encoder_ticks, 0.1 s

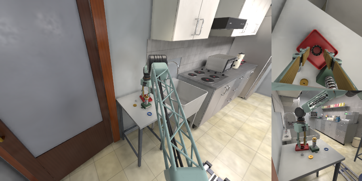R joints 31 65 55 0 59 -145, 919 -542 47, 1 -1 -100, -91 -41 -1, 61. Torso joints 146. Camera 56 161 780, 73 -47 -51, -54 -84 0
2405,2792,2675,2048,2720,394,61,146

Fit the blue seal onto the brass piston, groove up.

2392,2763,2703,2047,2721,406,63,146
